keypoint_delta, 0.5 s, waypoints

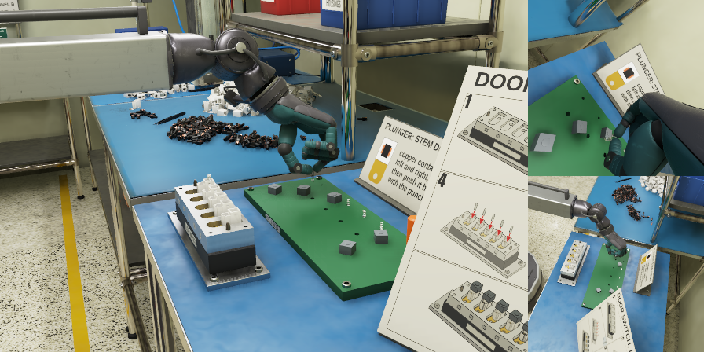R 71 311 863, 12 94 -32, 94 0 35, 0, tips 17 38 104, 19 55 103, 7 34 81, -8 30 73, -17 31 65. Base. Camera 368, -1 34 94, 100 4 0

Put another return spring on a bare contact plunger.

R398461441500499500500499500t501500500i500499499m500502504r500501502l500501503 B500500500
